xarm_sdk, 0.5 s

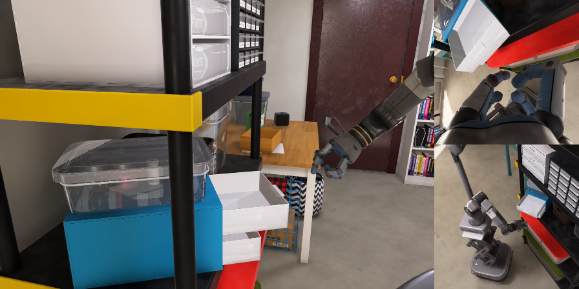R 440 -21 148, 31 72 -63, -20 -60 -78, 7, tips 0 0 123, 19 0 91, 0 20 91, -19 0 91. Camera -135 607 477, 83 -48 -30, -50 -87 -1
arm.set_servo_cartesian([440.2, -21.0, 147.6, -128.8, -2.6, -21.4])
arm.set_gripper_position(44)
arm.move_thumb(0.0, -0.4, 123.2)
arm.move_index(19.2, 0.0, 90.7)
arm.move_middle(0.0, 19.6, 91.0)
arm.move_ring(-19.2, 0.0, 90.7)

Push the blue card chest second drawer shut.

arm.set_servo_cartesian([453.3, -31.3, 136.4, -125.8, 0.6, -23.4])
arm.set_gripper_position(46)
arm.move_thumb(0.0, -0.5, 123.2)
arm.move_index(19.3, 0.0, 90.5)
arm.move_middle(0.0, 19.4, 91.4)
arm.move_ring(-19.3, 0.0, 90.5)
